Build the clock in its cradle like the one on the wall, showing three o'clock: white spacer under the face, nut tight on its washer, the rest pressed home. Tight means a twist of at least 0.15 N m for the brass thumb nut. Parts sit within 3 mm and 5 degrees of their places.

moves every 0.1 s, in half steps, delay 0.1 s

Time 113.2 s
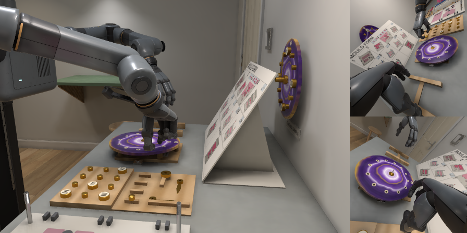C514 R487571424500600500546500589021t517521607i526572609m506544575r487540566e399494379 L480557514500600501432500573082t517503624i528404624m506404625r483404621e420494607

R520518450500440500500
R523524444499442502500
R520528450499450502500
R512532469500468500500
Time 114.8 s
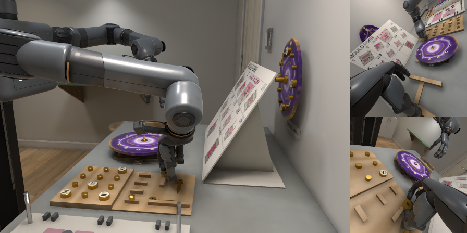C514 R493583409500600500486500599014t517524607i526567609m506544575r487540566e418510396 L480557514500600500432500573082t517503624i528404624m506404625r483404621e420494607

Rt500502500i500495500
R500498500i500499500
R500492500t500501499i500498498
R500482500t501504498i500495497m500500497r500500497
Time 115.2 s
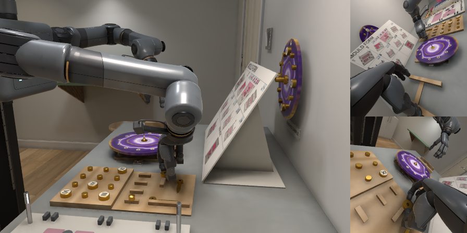C514 R493583409500600500487500599010t517526608i525562609m506544575r487540566e418510396 L480557514500600500432500573082t517503624i528404624m506404625r483404621e420494607

R500472500t500505498i499494497
R497464503500496500500t500506498m500500497r500500497
R489460520500478500500i499493497m500500497r500500497
R483462537500458500500t501507498i499492497m500500497r500500497
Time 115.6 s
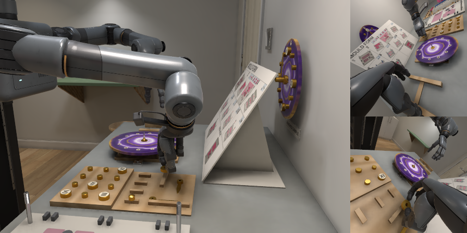C514 R493578409500600500485500599009t517528608i525562609m506544572r487540563e417507394 L480557514500600500432500573082t517503624i528404624m506404625r483404621e420494607

R481472546500446500500t501507497i499491496m500500497r500500497e516482521
R479480548500442500500
R479484545499442502500m500500497r500501497
R482486542499442502500
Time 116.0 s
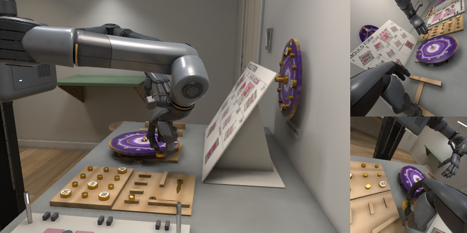C514 R489571418501600500450500587008t517528608i525561609m506544568r487540560e420504398 L480557514500600500432500573082t517503624i528404624m506404625r483404621e420494607

R483488537499442502500m500500497
R483490537499442502500r500501499e519490531
R484492539499442502500
R483492537500442500500m500501499r500501499
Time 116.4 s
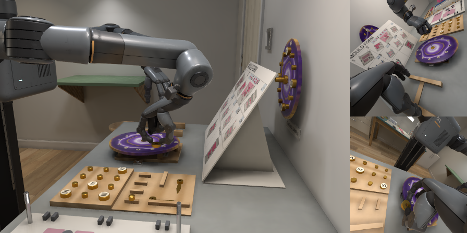C514 R485569427500600500418500557009t517528608i525561609m506544565r487542557e424503404 L480557514500600500432500573082t517503624i528404624m506404625r483404621e420494607

R483492537502440501500
R483492537500440503500e512490523 Le500502500
R483494537499442502500e513474526
R481494539497442500500e508470522
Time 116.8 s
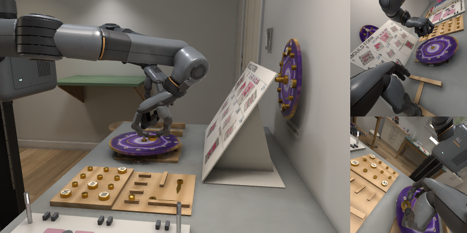C514 R482567435500600501401500514009t517528608i525561609m506545564r486543556e427502409 L480557514500600500432500573082t517503624i528404624m506404625r483404621e420494607

R480494543500442500500e506472521 Le500498500
R480494543500444500500e508470522
R478496546499444502500e505474522
R475504549499444502500
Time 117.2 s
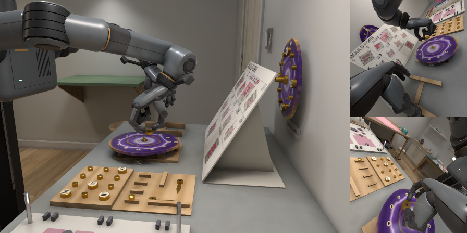C514 R478566445500600500405500470009t517528608i525561609m506545564r486543556e428495413 L480557514500600500432500573082t517503624i528404624m506404625r483404621e420494607

R480512543500456500500
R488520531500470500500
R493516515
R497506503500496500500
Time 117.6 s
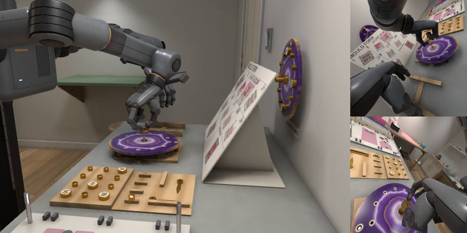C514 R474568454500600500420500440009t517528608i525561609m506545564r486543556e430494417 L480557514500600500432500573082t517503624i528404624m506404625r483404621e420494607

hold
hold
hold
Re498512493
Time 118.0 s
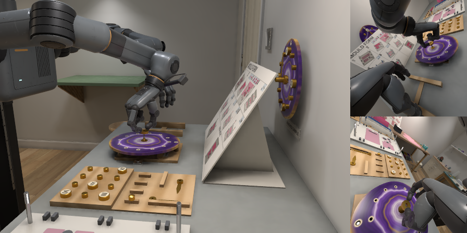C514 R473569454500600500421500439009t517528608i525561609m506545564r486543556e430495417 L480557514500600500432500573082t517503624i528404624m506404625r483404621e420494607

Re499522492
R499500502e498530490
R499498502e500512497
R497496503e502492504
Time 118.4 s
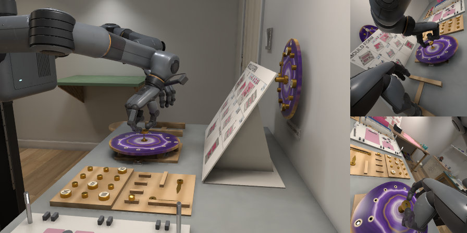C514 R473569455500600500421500439009t517528608i525561609m506545564r486543556e429499416 L480557514500600500432500573082t517503624i528404624m506404625r483404621e420494607

R499500504e501486506
R499510502e501492506
R500518500e502496507
R500520500e502498507
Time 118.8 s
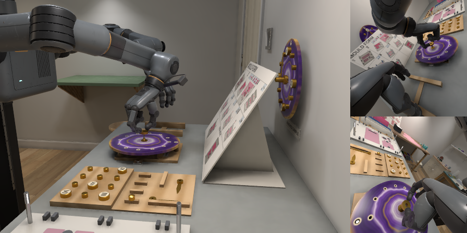C514 R473570455500600500421500439009t517528608i525561609m506545564r486543556e430497417 L480557514500600500432500573082t517503624i528404624m506404625r483404621e420494607

R500518500e502504504
R498516499500502500500e500508500
R500510500500514500500e500504503
R502504501501530498500
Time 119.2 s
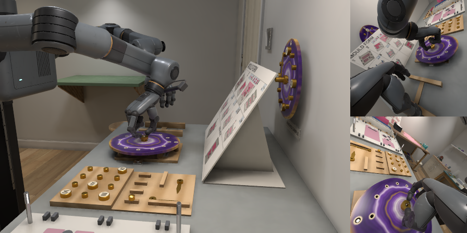C514 R473574455500600500420500440009t517528608i525562609m506545564r486543556e430498418 L480557514500600500432500573082t517503624i528404624m506404625r483404621e420494607

R502502501501552498500
R503502503500570500500
R503502503502588501500e495508483 Le500498500
R503502503501602498500
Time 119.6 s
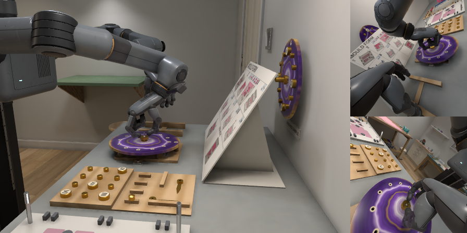C514 R474574456500600499402500480009t517528608i525562609m506545564r486543556e430500418 L480557514500600500432500573082t517503624i528404624m506404625r483404621e420494607

R503502503501608498500
R504502501503610500500
R506502499503610500500
R506502499501610498500e452484422
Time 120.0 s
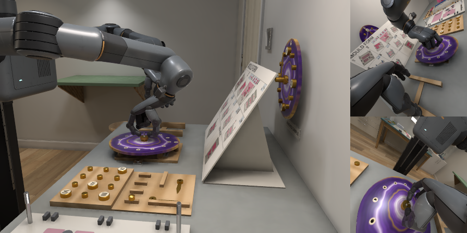C514 R475574456500600500418500557009t517528608i525562609m506545564r486543556e426501407 L480557514500600500432500573082t517503624i528404624m506404625r483404621e420494607

R504502498501610498500
R505504497501610498500e442470429
R504504495501608498500
R502504494501604498500e449446458
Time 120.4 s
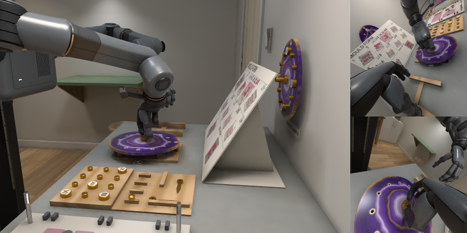C514 R477574455500600499487501599009t517528608i525562609m506545564r486543556e415496391 L480557514500600500432500573082t517503624i528404624m506404625r483404621e421494607

R501504496501584498500
R500504497501558498500
R501504498500544500500
R501504498500542500500e496450515
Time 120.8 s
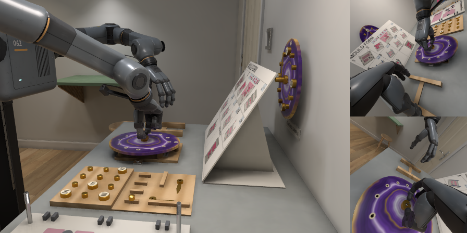C514 R477574454500600500542500591009t517528608i525562609m506545564r486543556e406485386 L480557514500600500432500573082t517503624i528404624m506404625r483404621e420494607

R501504496501542498500
R501502496498540499500e496462512
R500504497500536500500
R498504499501536498500
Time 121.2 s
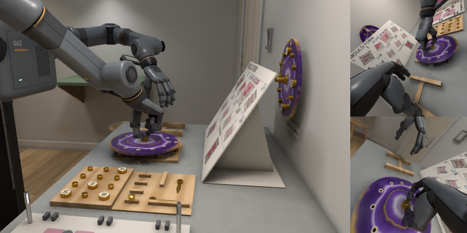C514 R477573454500600499567501574009t517528608i525561609m506545564r486543556e405476388 L480557514500600500432500573082t517503624i528404624m506404625r483404621e420494607

R498504499501538498500
R498504499501538498500
R498502499501538498500e491532485
R498504499500556500500
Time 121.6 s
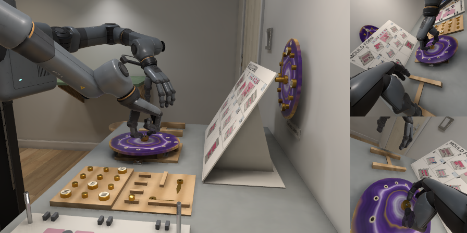C514 R477574454500600500585500553009t517528608i525562609m506545564r486543556e402484383 L480557514500600500432500573082t517503624i528404624m506404625r483404621e420494607

R498504496500586500500
R497504495500604497500e533534516
R495504496500610497500
R497502497498610499500e562520550
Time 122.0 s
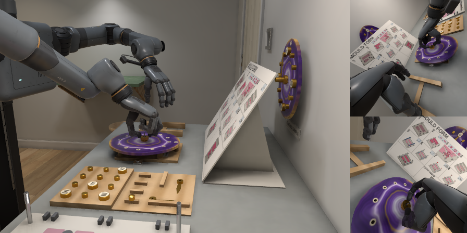C514 R476574453500600501599500490009t517528608i525562609m506545564r486543556e404491383 L480557514500600500432500573082t517503624i528404624m506404625r483404621e420494607

R496502499498610499500
R496502499498610499500e564522570
R496502499499610502500t503508497
R496502502499610502500e550532569
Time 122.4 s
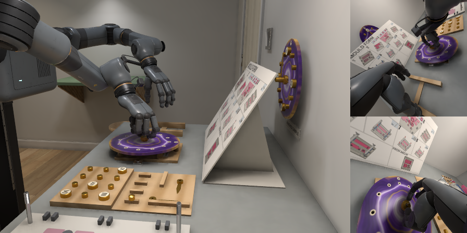C514 R474574453501600501560501420009t517528608i525561609m506545564r486543556e418495395 L480557514500600500432500573082t517503624i528404624m506404625r483404621e420494607

R495504503497608500500e543506571
R496502502497580500500e532482562
R499502502499536502500
hold
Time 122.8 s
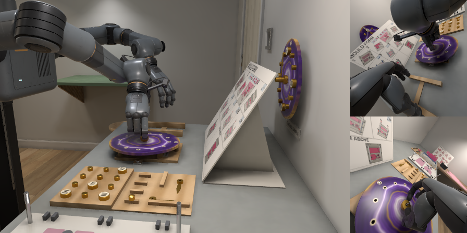C514 R473574454501600500497500400009t517528608i525562609m506545564r486543556e426497409 L480557514500600500432500573082t517503624i528404624m506404625r483404621e420494607

R500502497
R500502497499500502500t502507497i499492496
R500504497499498502500t501504498i500496498
R501504498499494502500t500499500i500501500
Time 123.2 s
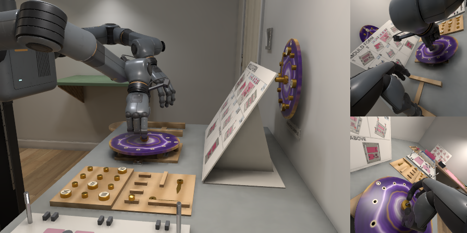C514 R473574454500600500497500400009t517528608i525561609m506545564r486543556e427496409 L480557514500600500432500573082t517503624i528404624m506404625r483404621e420494607

R501506498499482502500
R503506497500462500500t500498500i500502500
R501504496502436501500t500497500i500503500
R502506494500408503500t500497500i500503500e469472452
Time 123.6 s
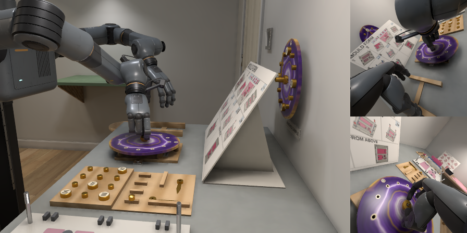C514 R474575454501600500518500402011t518526608i525563609m506545564r486543556e426496408 L480557514500600500432500573082t517503624i528404624m506404625r483404621e420494607

R504504495499390502500t499497500
R504500498500384500500t500498501
R503500500502384501500e437478431
R502500501500384503500t500501500i500502500m500499504r500499504
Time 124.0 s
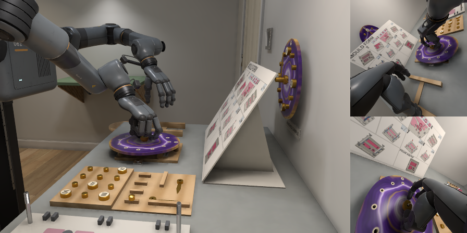C514 R475575453500600500583500445016t517523608i526566609m506545564r486543556e417491395 L480557514500600500432500573082t517503624i528404624m506404625r483404621e420494607

R500500503500384500500t500503500m500499505r500499505e435482444
R500500503500384500500m500500506r500499505
R502498504502394501500t500502500m500500506r500499505
R502498504502408501500m500500505r500499504e491454508
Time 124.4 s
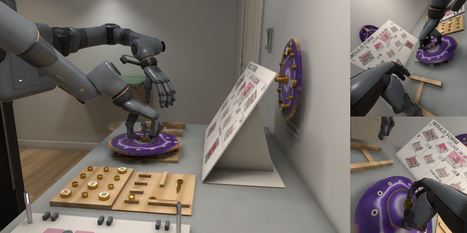C514 R476576453499600499596501527014t517525608i526567609m506544570r487541562e404486384 L480557514500600500432500573082t517503624i528404624m506404625r483404621e420494607

R502498504502418501500r500499504
R503498503502440501500m500500502
R504496501501466498500
R500498500500480500500
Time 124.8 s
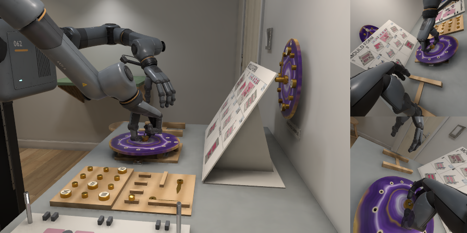C514 R476575455500600500569500572014t517525608i526567609m506544574r487540566e406472391 L480557514500600500432500573082t517503624i528404624m506404625r483404621e420494607

R503498497500484500500e522450562
R507494501500484497500e513480531
R500498503500482500500e504506501
R496502499500482503500e503514493
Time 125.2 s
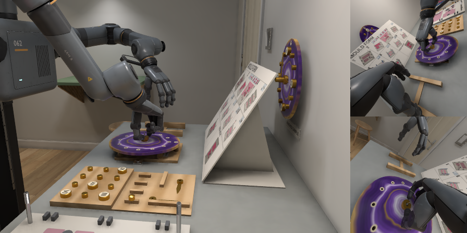C514 R477574455501600500559499581014t517525608i526567609m506544575r487540566e410463402 L480557514500600500432500573082t517503624i528404624m506404625r483404621e420494607

R497504497499482502500t500501499
R499502502500482500500e506508499
R499500504500482500500
R499500502500482500500
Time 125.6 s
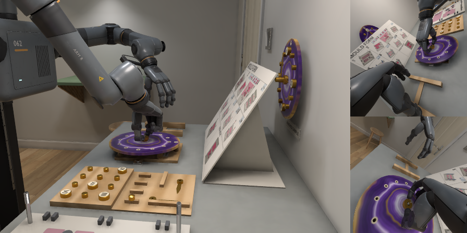C514 R476575455500600500547500588013t517526607i526567609m506544575r487540566e411466401 L480557514500600500432500573082t517503624i528404624m506404625r483404621e420494607

R500500500500482500500e506506502
R500500500502478501500
R499498504502446501500e521526506
R498500509500408500500e535556505
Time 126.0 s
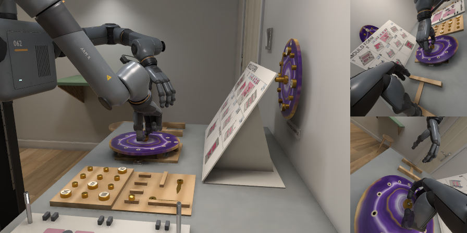C514 R476575455500600500530500595013t517526607i526567609m506544575r487540566e413467402 L480557514500600500432500573082t517503624i528404624m506404625r483404621e420494607

R497502507499390502500e542580506
R496502505500386503500e544592515
R496502502499386502500e547580538
R496502502499386502500
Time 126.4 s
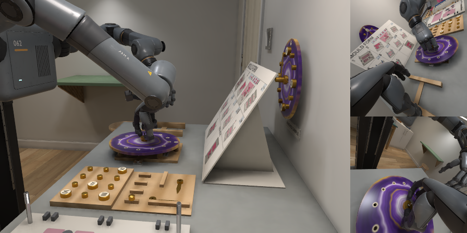C514 R475575456501600500451500587014t518525607i526567609m506544575r487540566e421482404 L480557514500600501432500573082t517503624i528404624m506404625r483404621e421494607

R495500503499386502500
R495500503499386502500
R496500502499386502500e524498581
R494500501499386502500
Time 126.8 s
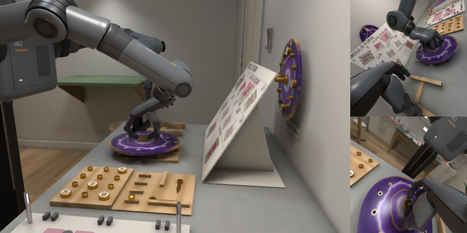C514 R474575456501600500402500520014t517525607i526567609m506544575r487540566e429490418 L480557514500600500432500573082t517503624i528404624m506404625r483404621e420494607

R496498499499384502500
R496498499499390502500t500501501
R497498500499428502500
R497500500499472502500
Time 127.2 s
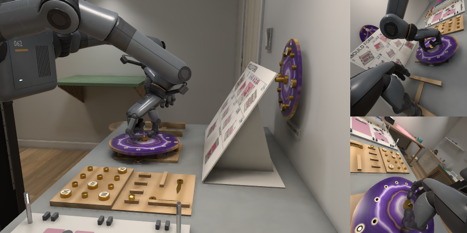C514 R473575455500600500417500444014t517525608i526567609m506544575r487540566e431485430 L480557514500600500432500573082t517503624i528404624m506404625r483404621e420494607

R497502500500494500500t499501500
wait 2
Rt500501499
hold
R500500500500504500500t501500500i500495500
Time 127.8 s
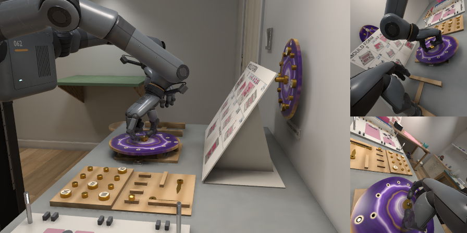C514 R473575455500600500421500439013t517526608i526567609m506544575r487540566e431484431 L480557514500600500432500573082t517503624i528404624m506404625r483404621e420494607

R500500500500510500500
R500500500500524500500i499495500
R500500500501540498500t500501499i500499499
R502500501501562498500t501505498i500497498m500500499r500500499
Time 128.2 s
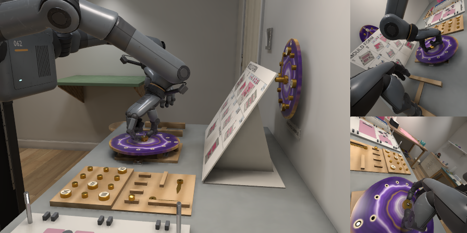C514 R473575455500600500416500446012t517525608i525563610m506544575r487540566e431485431 L480557514500600500432500573082t517503624i528404624m506404625r483404621e420494607

R503500503501588498500t501508497i499494497m500500497r500500497e500522469
R504502501500606500500t501510497i499492496
R503502500500612500500t502509497m500500497r500500497
R503500500501614498500t503510497i499491496m500500497r500500497e475514413
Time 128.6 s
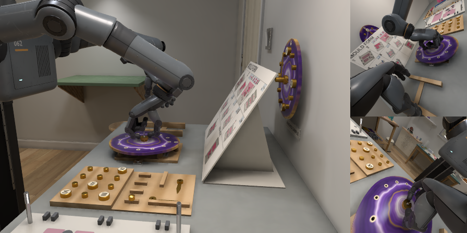C514 R474575456500600500400500505009t516527607i525562608m506544572r487540564e431489424 L480557514500600500432500573082t517503624i528404624m506404625r483404621e420494607

R503500500501614498500m500500497r500500497
R501502498503614500500m500500497r500500497
R501502498504614498500m500500497r500500497e447472416
R501502498501614498500
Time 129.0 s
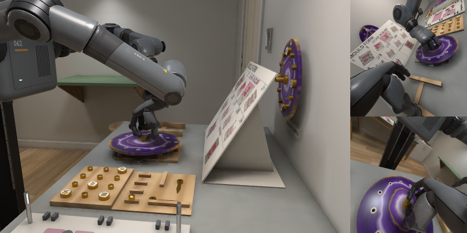C514 R475575456500600499438501579009t515527608i525562609m506544568r487540560e424490406 L480557514500600500432500573082t517503624i528404624m506404625r483404621e420494607

R500502497501614498500m500500497r500501498
R498502496501612498500
R498502496501612498500
R497502497501614498500m500501498r500501499
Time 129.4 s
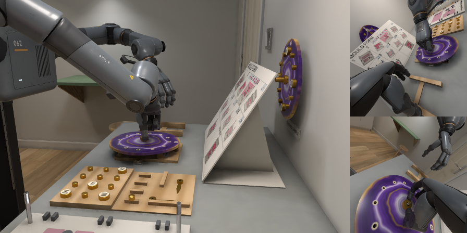C514 R476575455500600499519501598009t515528608i525562609m506544565r487541558e412482392 L480557514500600500432500573082t517503624i528404624m506404625r483404621e421494607

R497502500501614498500
R497500500503600497500e505422558
R497500500500574497500e506452543
R497502497496556499500
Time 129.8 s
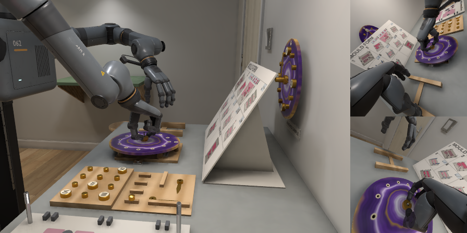C514 R476575454500600501585499553009t514528608i525562609m506545563r487542557e408466398 L480557514500600501432500573082t517503624i528404624m506404625r483404621e421494607

R497502497497548500500t506510496r500501500e510486523
R497502500498546499500e508500509
R497502503498564499500e516518503
R496502505498590499500e528546497
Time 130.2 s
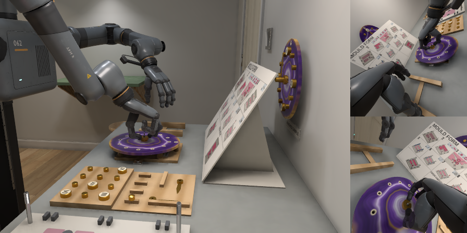C514 R476575454500600501599500516009t515527608i525562609m506545563r486543557e410463402 L480557514500600500432500573082t517503624i528404624m506404625r483404621e420494607

R495504506498606499500e541570500
R494504508498612499500e551560529
R494504508497612500500e555534563
R495504509497612500500e552526576
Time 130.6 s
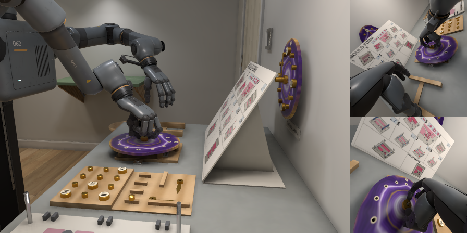C514 R475575454501600501583500444009t515528608i525562609m506545563r486543557e417474403 L480557514500600501432500573082t517503624i528404624m506404625r483404621e421494607

R495504509498612499500e544530569
R495504509498610499500e535528565
R497504507499582502500e524518550
R499502507499538502500e510506526
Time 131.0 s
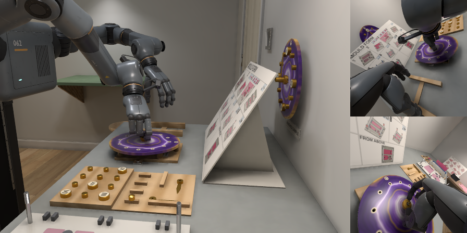C514 R474575454501600500513500401009t516528608i525563609m506545563r486543557e426479418 L480557514500600501432500573082t517503624i528404624m506404625r483404621e420494607

hold
hold
Rt504508496i499491496
R500502503502494501500t502504498i500496498
